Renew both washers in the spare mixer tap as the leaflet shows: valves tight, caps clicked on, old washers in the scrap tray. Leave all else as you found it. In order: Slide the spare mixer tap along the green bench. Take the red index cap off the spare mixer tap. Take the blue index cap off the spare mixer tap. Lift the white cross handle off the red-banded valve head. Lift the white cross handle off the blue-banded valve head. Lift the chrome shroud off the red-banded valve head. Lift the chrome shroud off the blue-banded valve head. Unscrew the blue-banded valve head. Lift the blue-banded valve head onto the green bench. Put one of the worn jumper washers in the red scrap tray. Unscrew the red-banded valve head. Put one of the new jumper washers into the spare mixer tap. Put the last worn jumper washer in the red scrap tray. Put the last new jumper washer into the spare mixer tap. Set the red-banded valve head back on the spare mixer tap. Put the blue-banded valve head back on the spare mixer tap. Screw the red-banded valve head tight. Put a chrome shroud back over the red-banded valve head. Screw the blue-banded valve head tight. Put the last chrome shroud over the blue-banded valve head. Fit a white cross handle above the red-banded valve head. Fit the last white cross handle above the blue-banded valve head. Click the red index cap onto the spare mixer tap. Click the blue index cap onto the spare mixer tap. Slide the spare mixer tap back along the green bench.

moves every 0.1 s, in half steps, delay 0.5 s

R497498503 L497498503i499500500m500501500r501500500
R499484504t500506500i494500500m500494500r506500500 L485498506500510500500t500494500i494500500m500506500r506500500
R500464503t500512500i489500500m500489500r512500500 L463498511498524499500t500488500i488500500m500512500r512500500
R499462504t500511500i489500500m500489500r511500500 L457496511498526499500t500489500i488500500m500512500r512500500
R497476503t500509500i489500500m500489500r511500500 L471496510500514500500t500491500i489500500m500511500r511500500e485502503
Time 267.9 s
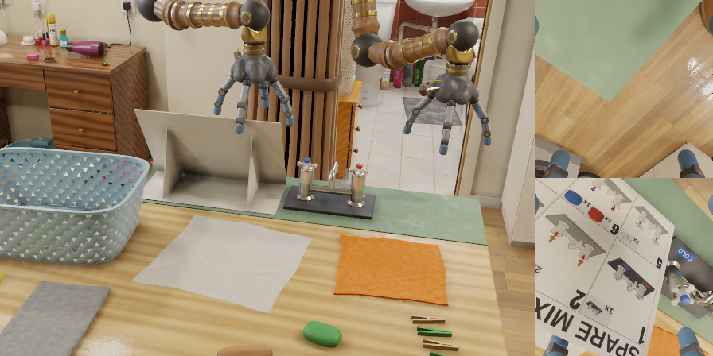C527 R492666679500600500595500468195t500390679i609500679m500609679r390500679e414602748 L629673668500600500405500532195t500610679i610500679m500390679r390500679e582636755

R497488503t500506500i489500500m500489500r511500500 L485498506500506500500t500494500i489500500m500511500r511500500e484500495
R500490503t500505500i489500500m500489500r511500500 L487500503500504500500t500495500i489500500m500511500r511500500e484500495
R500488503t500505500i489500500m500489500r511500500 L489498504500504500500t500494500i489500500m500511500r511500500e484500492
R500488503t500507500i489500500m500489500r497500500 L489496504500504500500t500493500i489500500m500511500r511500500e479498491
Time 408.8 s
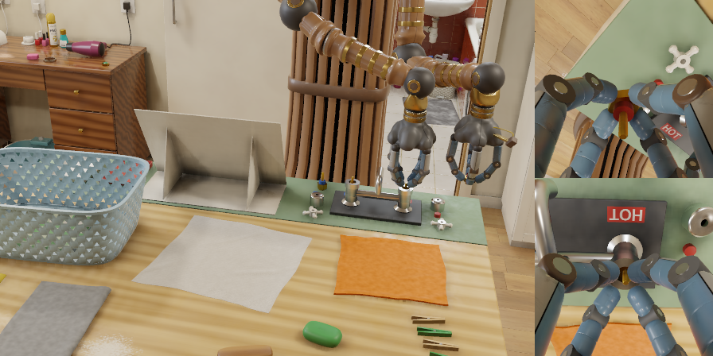C527 R600700652500600500557500418025t500478678i522500678m500522678r478500678e522599714 L643695646500600500476500403022t500520678i522500678m500479679r478500678e613640745

R413500558503446500500e403522524 L401490517500506500500
R413506558503446503500e409514526 L398492517
R415512557503446503500e413510527 L403496514499504502500
R415514557502446501500e413504527 L413500514499504502500
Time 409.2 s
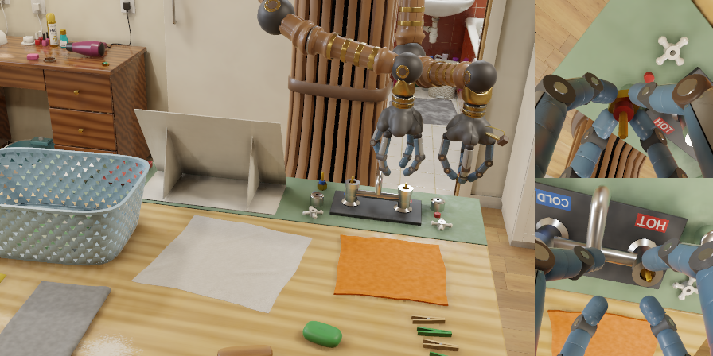C527 R591693658500600499575499434059t500461679i539500679m500539679r461500679e506602713 L636694647500600500475500403022t500520678i522500678m500479679r478500678e613640747

R415518557502446501500 L433508512502504501500
R416522555503446503500 L454512509
R425528550503450503500 L475508505
R437534542502456501500
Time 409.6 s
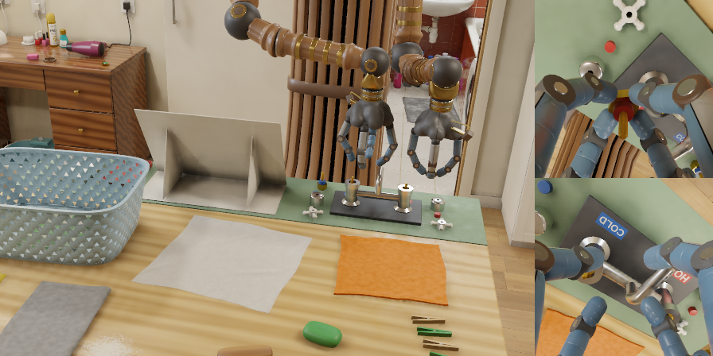C527 R571693670501600499595499469060t500460679i540500679m500540679r460500679e483608719 L614692650501600500472500404022t500520678i522500678m500479679r478500678e612641752

R456538529502466501500
R476534517502478501500
R489520507502488501500
R496506505
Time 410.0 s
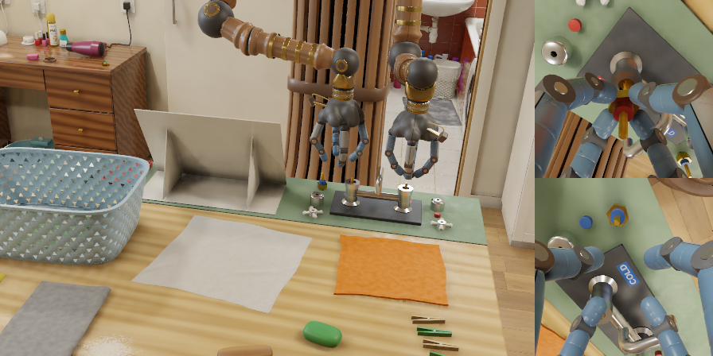C527 R553698681501600499600499510060t500460679i540500679m500540679r460500679e463608726 L601695651500600501470501405022t500520678i522500678m500479679r478500678e612641754

hold
hold
R502532501500498500500t500504500i497500500m500497500r503500500e512504495 L499506502
R502566501500496500500t500506500i495500500m500495500r505500500 L499512502
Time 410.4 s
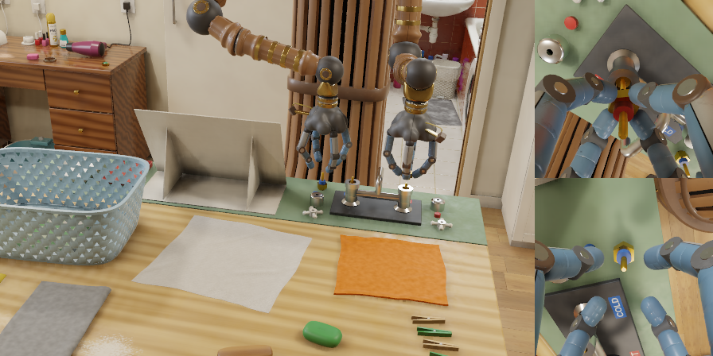C527 R545706686501600499595500532060t500460679i540500679m500540679r460500679e454607730 L601695652500600501470501405022t500520678i522500678m500479679r478500678e612641754

R500568503500496500500 L500510500
R499550502t500506500i495500500m500495500r505500500 L500506500
R500532503t500506500i495500500m500495500r505500500 L499508502
R497518503t500506500i495500500m500495500r505500500 L499510504
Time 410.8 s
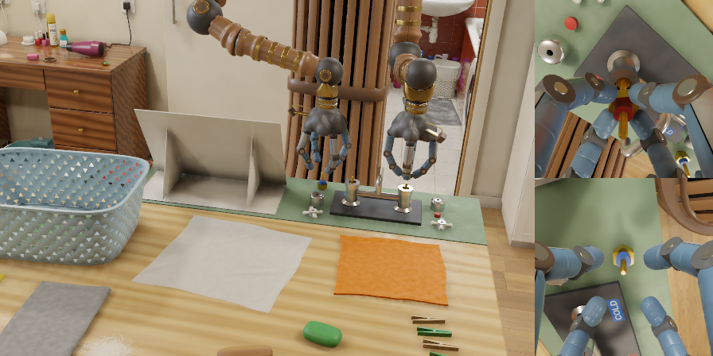C527 R545707686500600500594500533060t500460679i540500679m500540679r460500679e454607729 L601695651500600501470500405022t500520678i522500678m500479679r478500678e612641754

Rt500506500i495500500m500495500r505500500 L499506504
R499500502t500506500i495500500m500495500r505500500
R500498503500498500500t500506500i495500500m500495500r505500500 L499498502497500500500
Rt500506500i495500500m500495500r505500500
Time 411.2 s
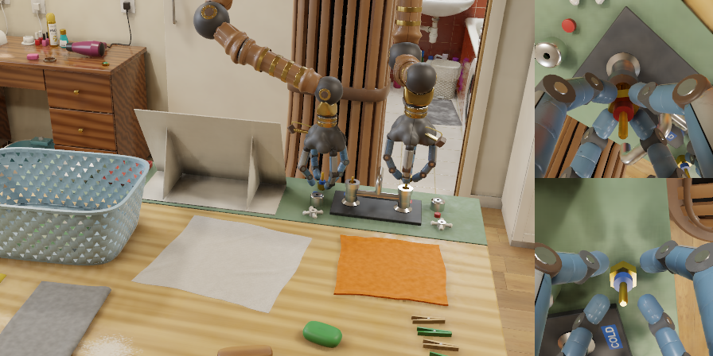C527 R545720686500600500594500535047t500468679i535500679m500535679r465500679e459610730 L601698651500600501470501405022t500520678i522500678m500479679r478500678e612641754

Rt500506500i494500500m500495500r505500500
Rt500500499i494500500m500495500r505500500
Ri494500500m500499500r505500500
R499500502i494500499r501500499
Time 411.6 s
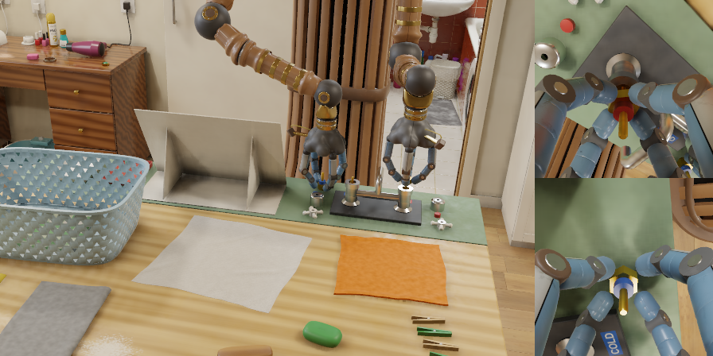C527 R545722686500600500594500535034t500475679i529500679m500529679r471500679e460611731 L601699651500600500470500405022t500520678i522500678m500479679r478500678e612641754

Rt500505498i494500497m500493497r506500497
Rt500512495i485500491m500483491r516500491 L500500503
Rt500517491i477500485m500475486r524500486 L499504502
Rt500512493i482501489m500480489r520500489 L499510502
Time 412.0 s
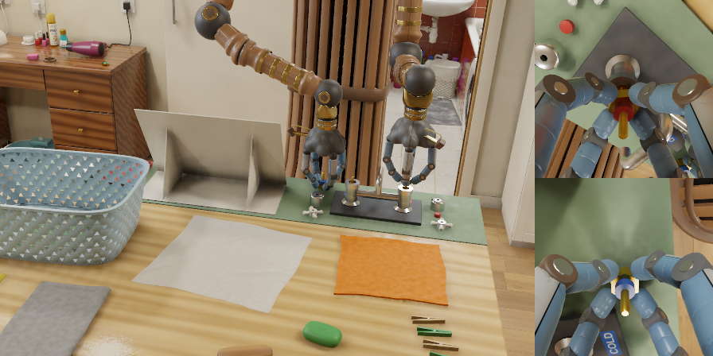C527 R545722686500600500593500536027t500478679i523500679m500525680r476500680e460611730 L601699651500600500470500405022t500520678i522500678m500479679r478500678e612641755

Rt500512494 L500514503
L500510503
L499502502500504500500
L499498502500526500500
L499498502498552499500
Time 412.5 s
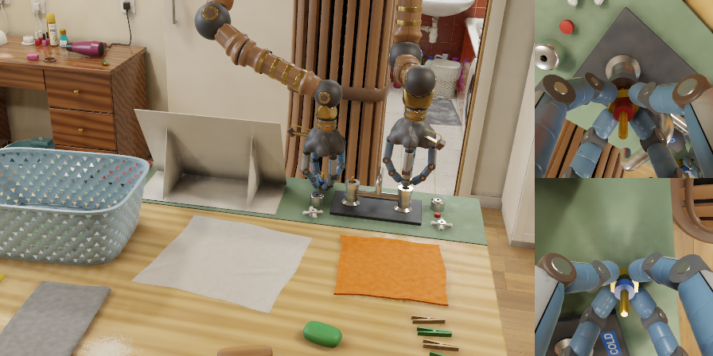C527 R545722686500600500593500536023t500480678i520499678m500523679r477500679e460611730 L601700651500600500470500405022t500520678i522500678m500479679r478500678e612641755

L499498502498572499500
L499498502500586500500
L499498502500592500500
L499498502499592502500
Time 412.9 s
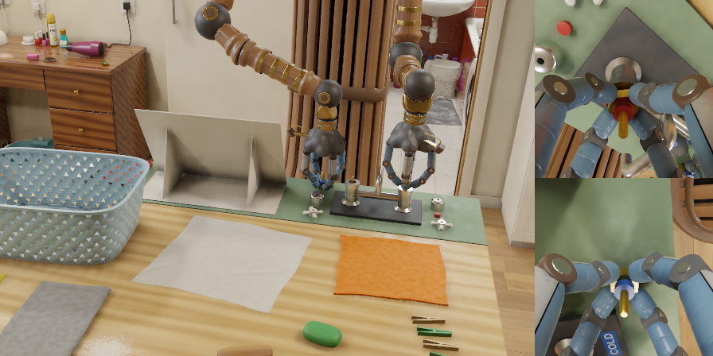C527 R545722686500600500593500536023t500481678i520499678m499523679r477500679e460611730 L601703651500600500469500405022t500520678i522500678m500479679r478500678e612641755

Ri483501491m501480490 L499498502499592502500
L499498502500592500500
L499498502500592500500
L499498502499592502500
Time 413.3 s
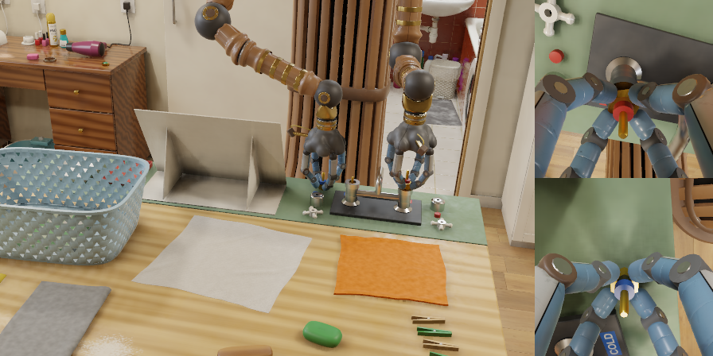C527 R545722686500600500593500536023t500481678i520499678m499523679r477500679e460611730 L601703651500600500426500433022t500520678i522500678m500479679r478500678e612641755

L499498502499592502500
L499498502500592500500
L500498500500592500500
L498498499499592502500
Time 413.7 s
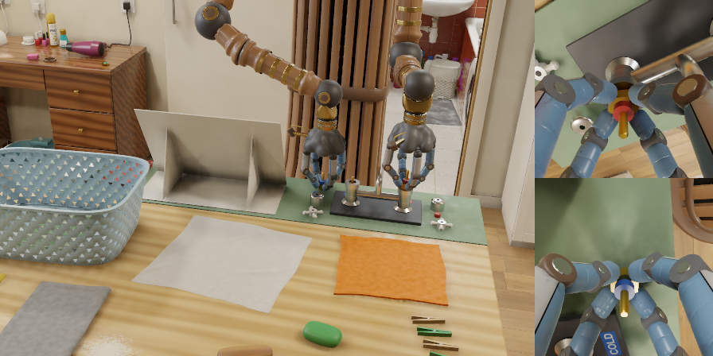C527 R545722686500600500593500536023t500481678i520499678m500523679r477500678e460611730 L601703651500600501400500498022t500520678i522500678m500479679r478500678e612641755

Ri483502491r519499490 L497498500499592502500t500484491m494527483
L497498500500594500500
L497498500500594500500
L497498500500592500500
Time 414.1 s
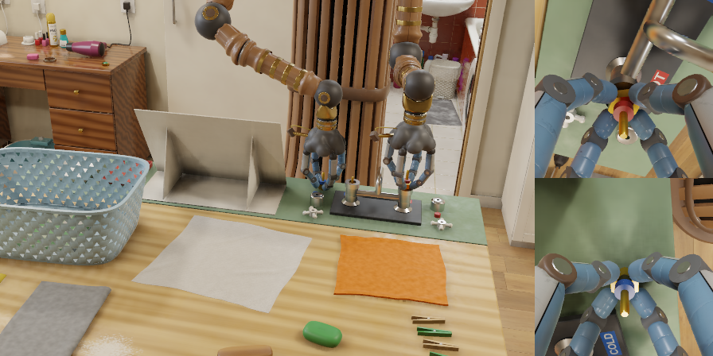C527 R545722686500600500593500536023t500481678i520499678m500523679r477500678e460611730 L601703651500600500423500564022t500520678i522500678m500479679r478500678e613641755

L497498500500592500500
L497498500500592500500
L497498500500592500500
L499498502500592500500
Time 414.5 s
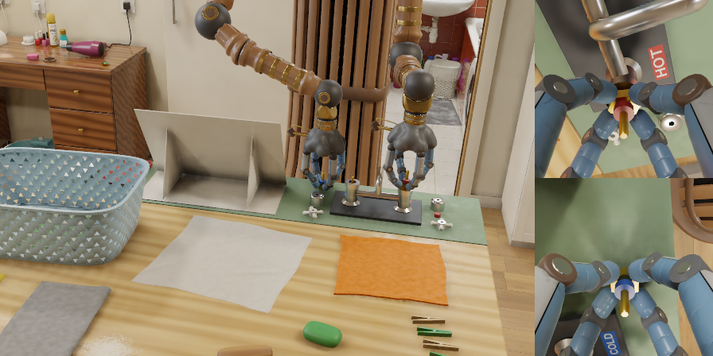C527 R545722686500600500593500536023t500481678i520500679m500523679r477500678e460611730 L601703651500600500484500599022t500521678i522500678m500479679r478500678e613641755

L499498502499592502500
L497498500500592500500
L497498500500592500500
Rt500513493i484503491m501480489r519498490 L497498500500592500500
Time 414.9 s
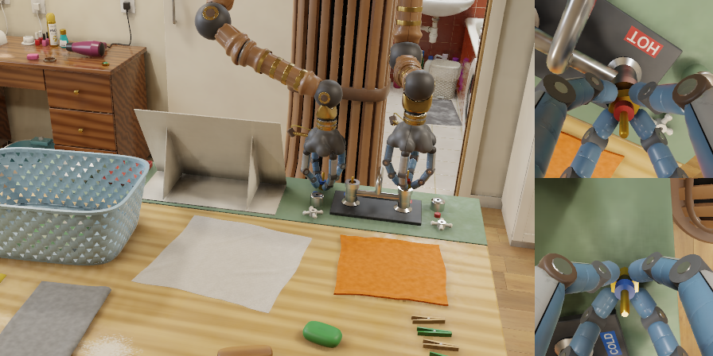C527 R545722686500600500593500536023t500481678i520500679m500523679r477500678e460611730 L601703651500600500552500585022t500521678i522500678m500479678r478500678e613641755

L497498500500592500500
L499498502500592500500
L499498502500568500500
L499498502498530499500
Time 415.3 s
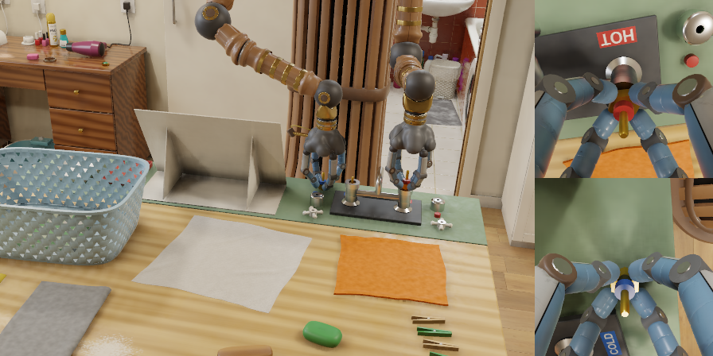C527 R545722686500600500593500536023t500481678i520500679m500523679r477500678e460611730 L601703651500600500595500531022t500521678i522500678m500479678r478500678e613641755

hold
hold
Lt500488494i484501492m496519490r518496490
L499498502500498500500t500497498i495500498m499506497r506499497
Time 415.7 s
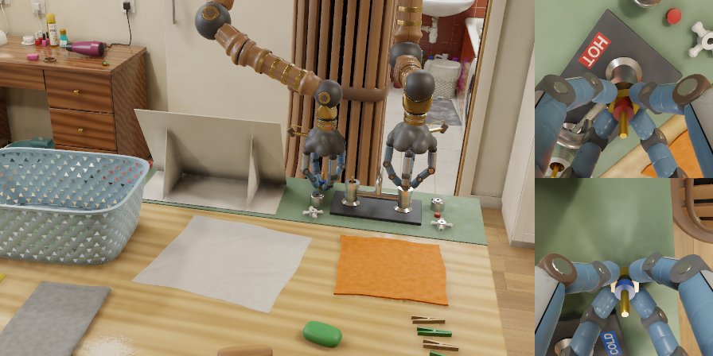C527 R545722686500600500593500536023t500481678i521500679m500523679r477500678e460611730 L601703651500600500592500461022t500521678i523500678m500479679r478500678e613641754

L499498502500496500500t500501500i501500500m500499500r499500500
L499498502t500501500r499500500
L497496503500494500500t500502500i501500500m499498500r498500500
L497496503500488500500t500502499i502500499m499498499r498500499
L500496503500468500500t500506499i506500499m499493499r494500499
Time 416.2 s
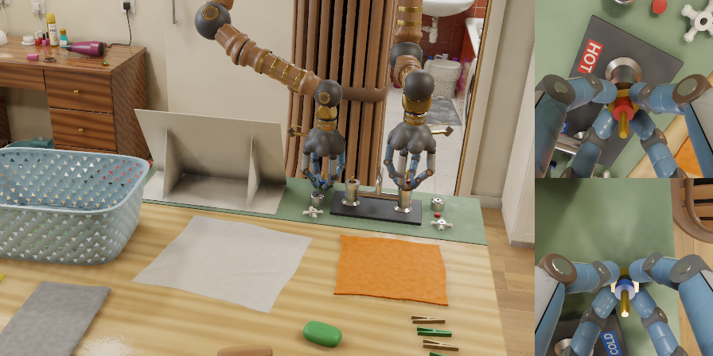C527 R545722686500600500593500536023t500481678i521500679m500523679r477500678e460611730 L601703651500600500586500449022t500521678i523500678m500479679r478500678e613641755

L500498503500448500500t500508500i507500500m500492500r493500500
L500498503500428500500t500506501i505500501
L500498503500416500500r497500501
L500498503500410500500
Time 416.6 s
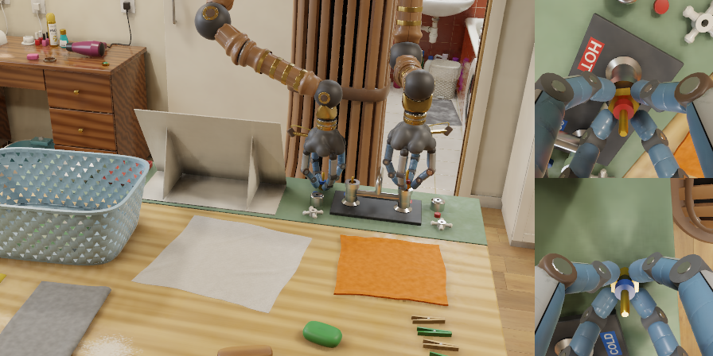C527 R545722686500600500593500536023t500481678i521500679m500523679r477500678e460611730 L601703651500600500588500452027t500524679i525500679m501477679r476500679e613641755

L499498502500408500500
L499498502500410500500
L499498502500410500500
L500500503500410500500
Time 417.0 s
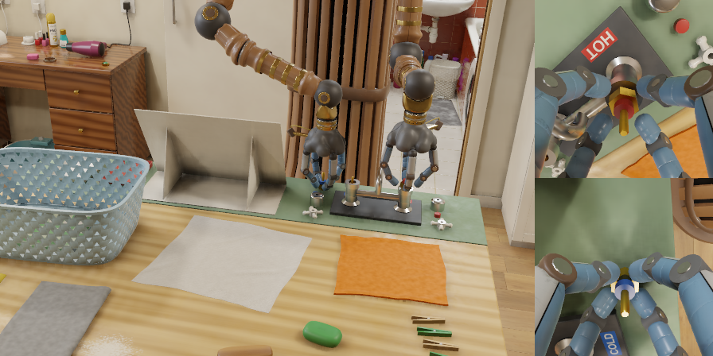C527 R545722686500600500593500536023t500481678i521500679m500523679r477500678e460611730 L601702651500600500600500496042t500531679i531500679m500469679r470500678e613641755

L500498503500410500500
Ri485503492m502480489 L499498504500408500500
L499498502500408500500
L499498502500410500500
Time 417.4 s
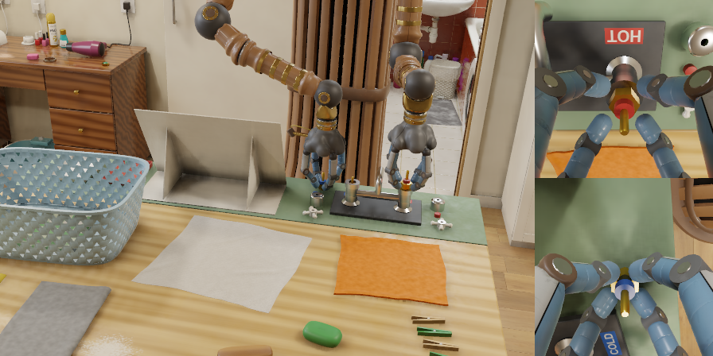C527 R545722686500600500593500536023t500481678i521500679m500523679r477500678e460611730 L601702651500600500579500561043t500531679i532500679m500469679r469500679e613641755

L499498502500410500500
L500498503500410500500
L500498503500410500500
L500498503500410500500
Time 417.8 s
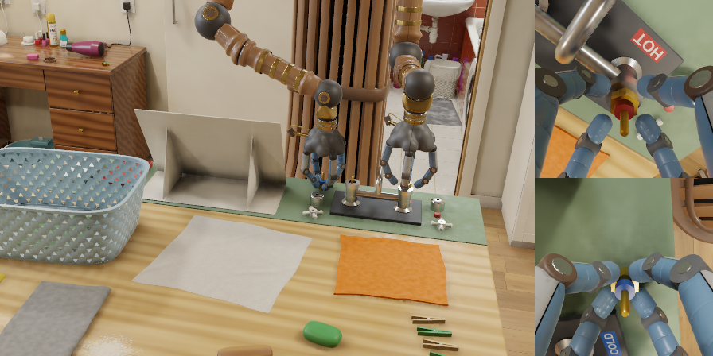C527 R545722686500600500593500536023t500481678i521500679m500523679r477500678e460611730 L601702651500600500521500598043t500531679i532500679m500469679r469500679e612641755

L499498502500410500500
L497498503498408499500
L497498503498408499500
L500498503499410502500
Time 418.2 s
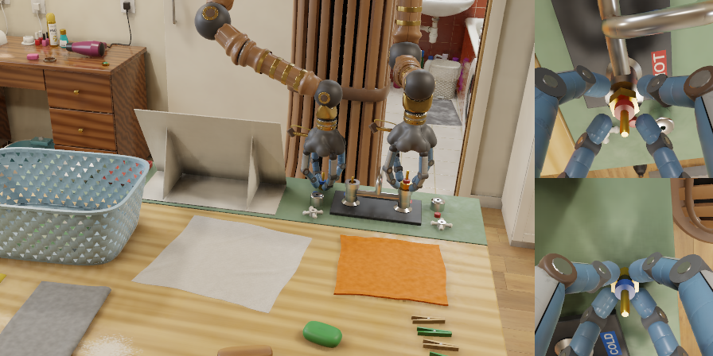C527 R545722686500600500593500536023t500481678i521500679m500523679r477500678e460611730 L601702651500600501453500588043t500531679i532500679m500469679r469500679e612641755

L500498503499410502500
L500498503500410500500
L499498502500410500500
L499498502500410500500
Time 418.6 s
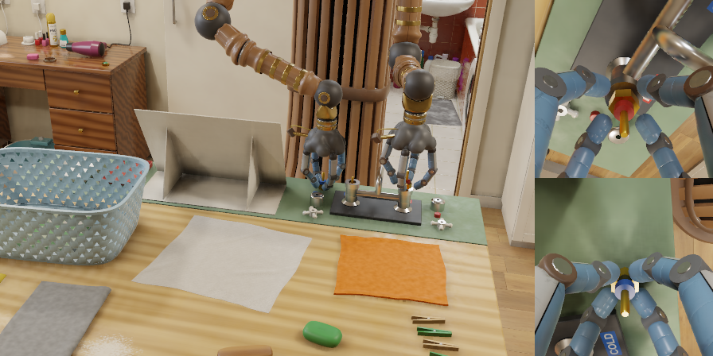C527 R545722686500600500593500536023t500481678i521500679m500523679r477500678e460611730 L601702651500600500407500537043t500531679i532500679m500469679r469500679e612641755

L500498503500408500500
Rt500514492i485504492 L500498503500408500500
L499498502500410500500
L499498502500434500500
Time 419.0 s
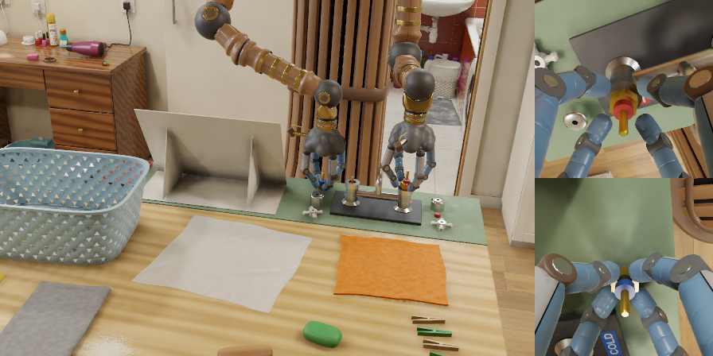C527 R545722686500600500593500536023t500481678i521500679m500523679r477500678e460611730 L601702651500600500405500468043t500531679i532500679m500469679r469500679e612641755

L500498503498472499500
hold
L497500503500500500500
hold
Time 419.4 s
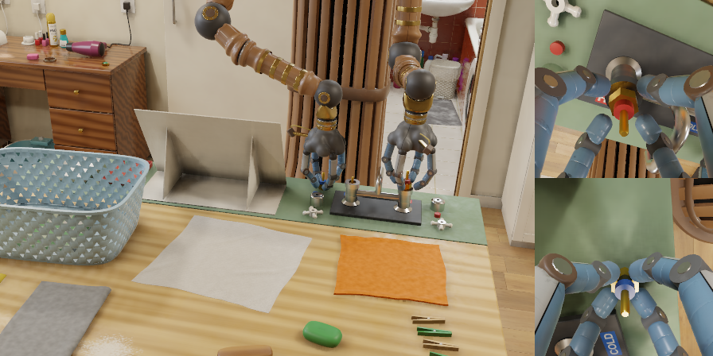C527 R545722686500600500593500536023t500481678i521500679m500524679r477500678e460611730 L601702651499600500449500414043t500531679i532500679m500469679r469500679e612641755

L499498502t500499500i499500500
L500498503500502500500t500495500i494500500m500505500r505500500
L500498503
L500498503500502500500t500495500i494500500m500505500r505500500
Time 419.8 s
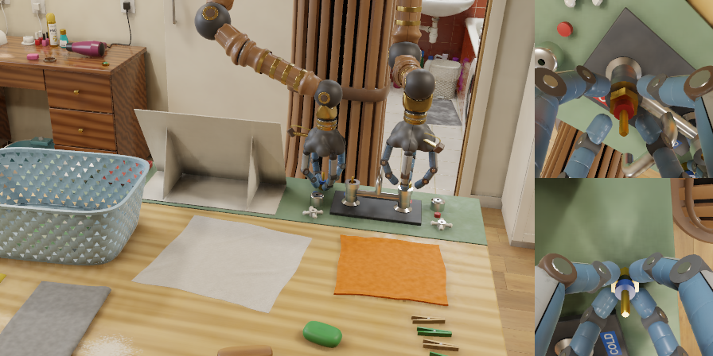C527 R545722686500600500593500536023t500481678i521500679m500524679r477500678e460611730 L601702651500600500468500405043t500531679i532500679m500469679r469500679e612641755

Lt500495500i494500500m500505500r505500500
L499498502500502500500t500495500i494500500m500505500r505500500
Lt500495500i494500500m500505500r505500500
L499498502500512500500t500495500i499500499m500506500r505500500
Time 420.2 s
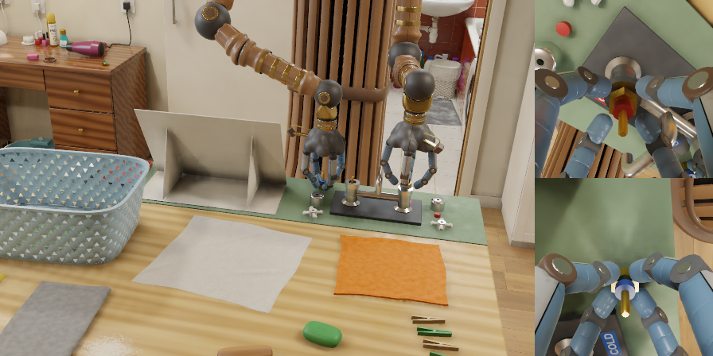C527 R545722686500600500593500536023t500481678i521500679m500524679r477500678e460611730 L601703651500600500467500405038t500529679i529500679m500470679r471500679e612641755

L500498503500528500500t500496498i492500496m500506497r506500497
L500500503500550500500t500490494i482500490m500516491r516500491
L500500503498572499500t500484490i474500485m500524485r524500485
L499498502498586499500t500482489i473500484m501526484r526499484
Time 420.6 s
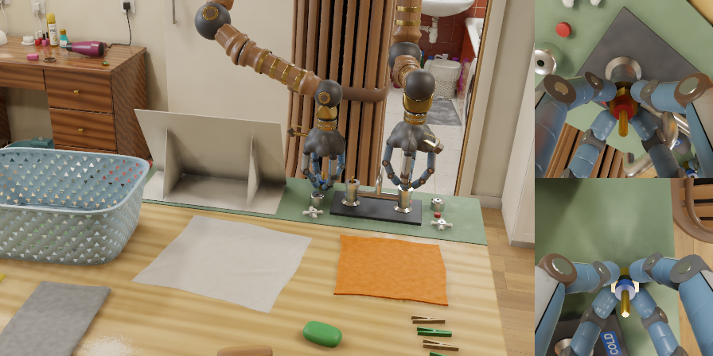C527 R545722686500600500593500536023t500481678i521500679m500524679r477500678e460611730 L601702651500600500466500406027t500523679i524500680m500476679r476500679e612641755

L497498503500592500500
Ri486504493m503479488r518499490 L497498503500594500500
L500498503500592500500r525500485
L500496503500592500500
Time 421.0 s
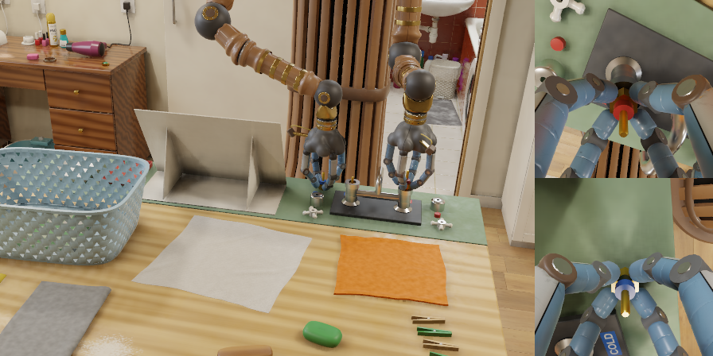C527 R545722686500600500593500536023t500481678i521500679m500524679r477500678e460611730 L601703651500600500441500420024t500521679i522500679m499478679r478500679e612641755

L499498502500594500500
L499498502500594500500
L500496503500592500500
L499498502500592500500m503525485
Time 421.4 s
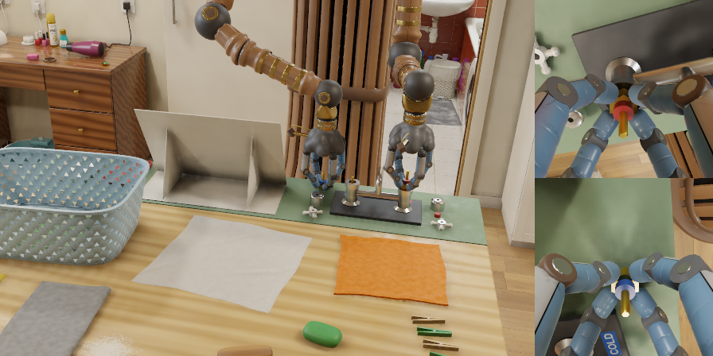C527 R545722686500600500593500536023t500481678i521500679m500524679r477501678e460611730 L601703651500600500403500477022t500520678i521500679m499478679r478500678e612641755

L499498502500592500500
L499496502500594500500
L499498502500594500500
L499498502500592500500
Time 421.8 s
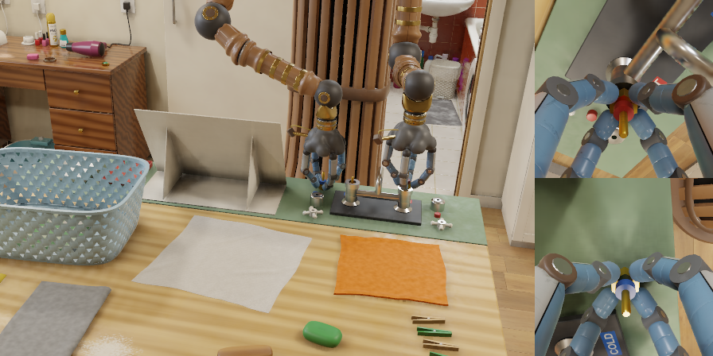C527 R545722686500600500593500536023t500481678i521500679m501524679r478501678e460611730 L601703651500600500412500547022t500521678i521500679m499478679r478500678e612641755

L499496502500592500500
L499498502500594500500
L499498502500594500500
L499496502500592500500
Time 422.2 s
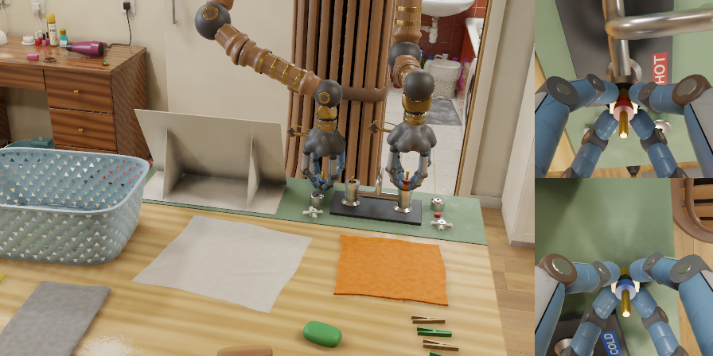C527 R545722686500600500593500536023t500481678i521500679m501524679r478501678e460611730 L601703651500600500464500593022t500521678i521500679m499478679r478500678e612641755

Rt501514492m501479488r518497491 L499498502500592500500
L499498502500592500500i475499485m504525484
L499496502500592500500
L499498502498594499500
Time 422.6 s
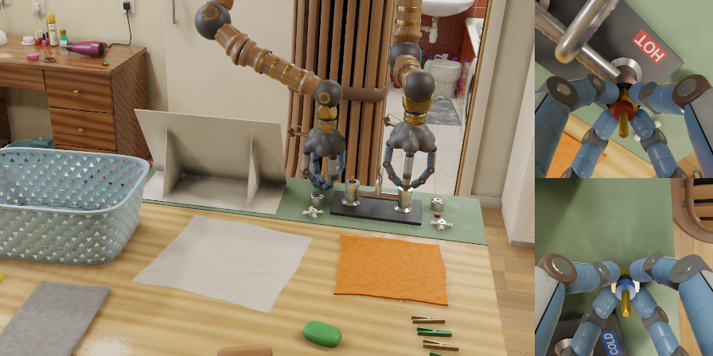C527 R545722686500600500593500536023t500481678i521500679m501524679r478501678e460611730 L601703651500600500535500594022t500521678i521500679m499479678r478500678e612641755

L497498500498594499500
L497496503500592500500
L497496503500592500500
L499498502500576500500
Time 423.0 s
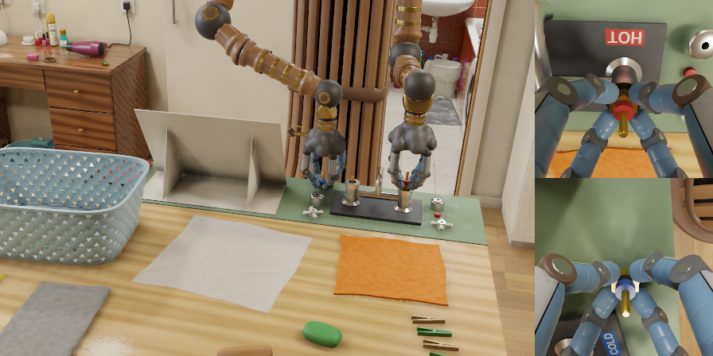C527 R545722686500600500593500536023t500481678i521500679m500524679r478501679e460611730 L601703651500600500587500548022t500521678i521500679m500479678r478500678e612641755

L497496503500538500500
L497496503i475498485r525501484
hold
hold
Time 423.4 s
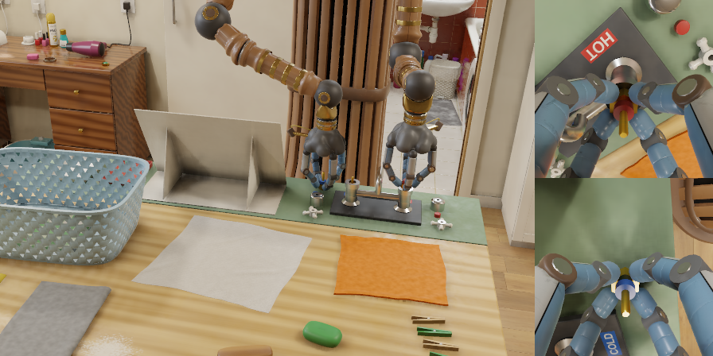C527 R545722686500600500593500536023t500481678i521500679m500524679r478500679e460611730 L601703651500600500598500479022t500521678i521501679m500479678r478500678e612641755

Lt500490495i486499493m502514493r514501493
Lt500499500i498500500m500501500r501500500
L497496503499498502500t500501500i501500500m500499500r499500500
L497498503500496500500t500501500i501500500m500499500r499500500
L499498502500494500500t500501499i501499499m500498499r499500499
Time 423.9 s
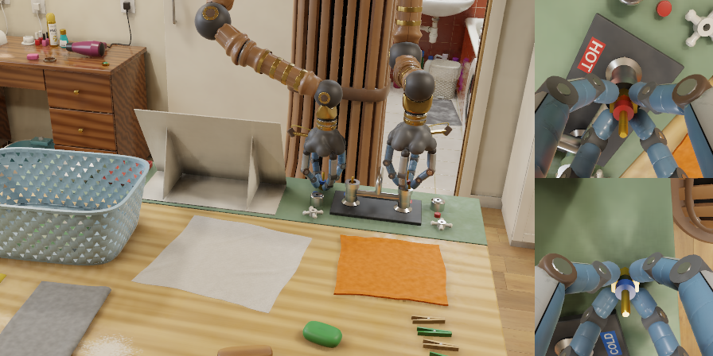C527 R545722686500600500593500536023t500481678i521500679m500524679r478500679e460611730 L601703651500600500589500455022t500521678i521501679m500479678r479500678e612641755

L499498502500488500500t500502499i502499499m500498499r498500499
L500498503500470500500t500508499i508499499m500492500r492500500
L500498503500448500500i509498499
L499498502498426499500i507499500r495500501
L499498502498412499500i502500500
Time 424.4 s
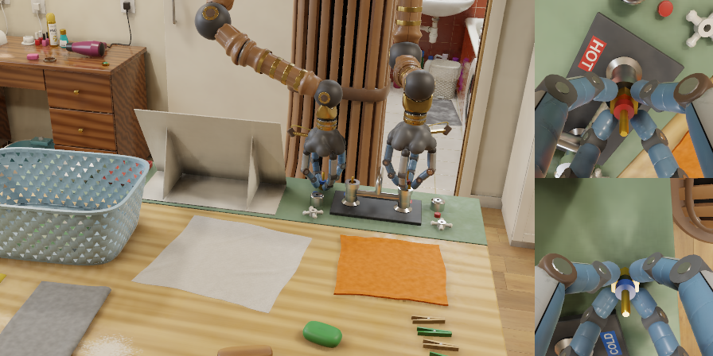C527 R545722686500600500593500536023t500481678i521500679m500524679r478500679e460611730 L601703651500600500590500456027t500523679i524501680m500477679r476500679e612641755

L499498504500408500500
L499500504500406500500t500500501
L499500502500404500500
L499498502500406500500
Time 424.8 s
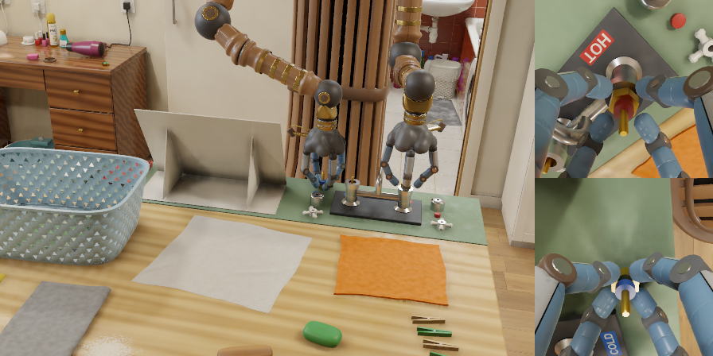C527 R545722686500600500593500536023t500481678i521500679m500524679r478500679e460611730 L601703651500600500599500485041t500531678i531500678m500470679r470500679e612641755

L500498503499406502500
L500498503499406502500
Rt501514492i485504492m501478488r517498491 L500498503500406500500
Rt501514492 L499498502500406500500
